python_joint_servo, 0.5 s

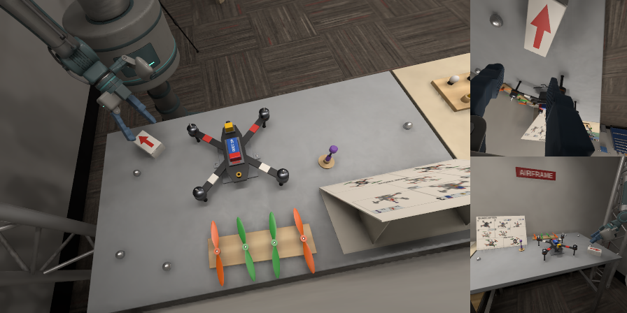R joints 24 48 143 -43 -43 -18, 427 -47 128, 50 29 -82, -55 84 -4, 73. Torso joints 339. Base. Camera 968 73 684, -45 10 -89, 45 89 -12
arm.servo_j([0.412, 0.840, 2.498, -0.749, -0.753, -0.307])
arm.gripper.move(0.073)
torso.move(0.339)
base.move(0.000, 0.000, 0.000)

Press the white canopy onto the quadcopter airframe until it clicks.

arm.servo_j([0.721, 1.119, 2.457, -0.911, -1.037, -0.473])
